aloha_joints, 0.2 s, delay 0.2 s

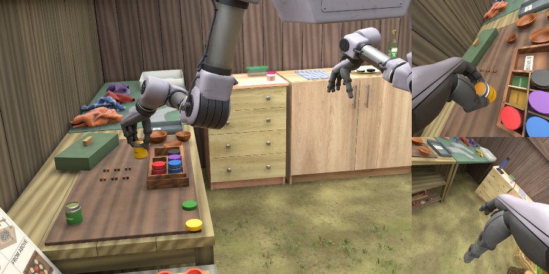R joints -9 16 120 11 -74 9, 430 -330 245, 0 0 -100, 100 0 0, 96, tips 15 -12 123, 26 105 124, 5 106 125, -16 106 122, -40 102 103. L joints -2 15 92 -7 -59 38, 468 417 149, 0 0 -100, -85 -52 0, 35, tips 14 -23 124, 23 -73 125, 5 -73 125, -12 -43 55, -28 -40 51. Torso joints 661. Base. Camera -873 622 600, 90 -29 -31, -32 -95 -5
[-0.027, 0.260, 1.600, -0.124, -1.033, 0.666, 0.36, 0.014, -0.023, 0.124, 0.023, -0.073, 0.125, 0.005, -0.073, 0.125, -0.012, -0.043, 0.055, -0.028, -0.040, 0.051, -0.149, 0.281, 2.103, 0.198, -1.292, 0.149, 1.00, 0.015, -0.012, 0.123, 0.026, 0.105, 0.124, 0.005, 0.106, 0.125, -0.016, 0.106, 0.122, -0.040, 0.102, 0.103, 0.661, 0.000, 0.000, 0.000]

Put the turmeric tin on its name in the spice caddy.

[0.014, 0.094, 1.513, -0.290, -0.988, 0.668, 0.21, 0.019, -0.059, 0.110, 0.021, -0.053, 0.119, 0.005, -0.054, 0.118, -0.012, -0.043, 0.055, -0.027, -0.040, 0.051, -0.150, 0.279, 2.103, 0.198, -1.291, 0.148, 1.00, 0.015, -0.012, 0.123, 0.026, 0.105, 0.124, 0.005, 0.106, 0.125, -0.016, 0.106, 0.122, -0.040, 0.102, 0.103, 0.661, 0.000, 0.000, 0.000]
